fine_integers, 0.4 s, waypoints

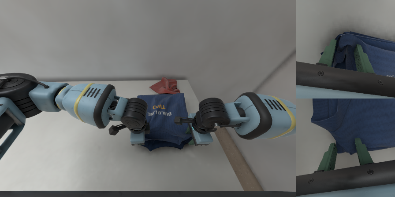R 389 -190 860, 7 1 -100, 100 5 7, 39. L 391 39 858, 8 0 -100, 100 5 8, 39. Base. Head 0 46. Camera 194 0 1315, 70 0 -72, 0 -100 0
38893,-18992,86007,21336,22458,941,3879,39107,3889,85827,21293,22298,770,3896,0,0,0,9,7977

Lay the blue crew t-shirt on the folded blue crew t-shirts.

38254,-18985,85784,21308,22449,815,5090,38469,3878,85670,21330,22334,678,5106,0,-2,0,9,7993
